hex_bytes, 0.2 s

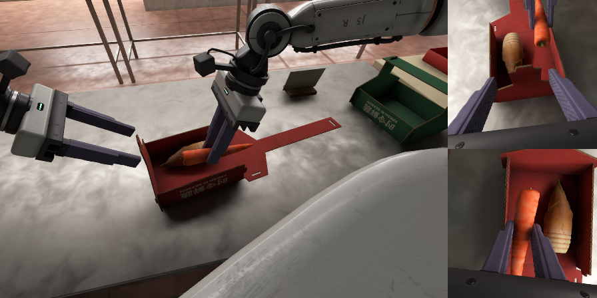R -29 362 307, -36 93 -12, -31 0 95, 27. L -193 326 298, 66 70 27, 38 0 -93, 80. Base. Head -35 49. Camera 465, 0 75 66, 100 0 0

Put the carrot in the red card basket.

9D583892284B81674BD1A8008008008008008005FA800800800800800
